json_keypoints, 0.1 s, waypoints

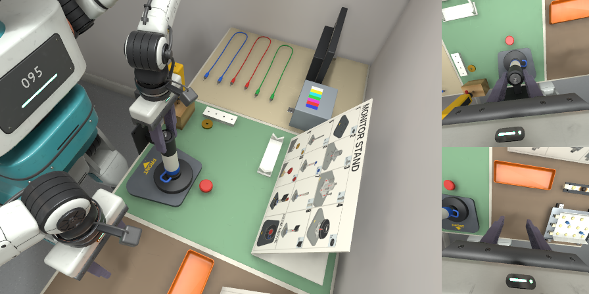R 380 -200 178, 1 0 -100, -8 -100 0, 62. L 363 80 205, 1 0 -100, -8 -100 0, 44. Base. Camera 607 -271 770, -16 55 -82, 94 33 4
{"right": {"points": [379.4, -199.7, 297.9, 383.1, -159.0, 177.9, 376.9, -240.5, 177.9]}, "left": {"points": [361.7, 80.3, 324.9, 360.7, 48.2, 205.0, 365.6, 112.2, 204.9]}, "base": [0.0, 0.0, 0.000]}

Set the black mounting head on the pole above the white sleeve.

{"right": {"points": [380.8, -200.0, 297.5, 384.0, -159.3, 177.5, 377.1, -240.7, 177.6]}, "left": {"points": [362.1, 80.2, 324.0, 360.4, 42.5, 204.0, 366.2, 117.8, 204.0]}, "base": [-0.3, 0.0, 0.000]}
